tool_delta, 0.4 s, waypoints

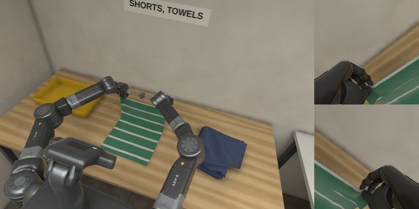R 90 820 831, 4 99 13, 32 -13 94, 0, tips 16 48 121, 26 59 125, 4 59 125, -13 53 122, -27 55 109. L -138 821 910, 4 99 12, -32 13 -94, 0, tips 16 -47 121, 25 -59 126, 4 -57 125, -12 -51 122, -28 -54 109. Base. Camera 1010, 5 69 72, 100 -8 0

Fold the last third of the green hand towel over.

R500520523503500500500t504527484i494480491m500489495r500500500l500500500 L501482523498500501500t505472483i495521491m501511495r500500500l500500500 B500500500
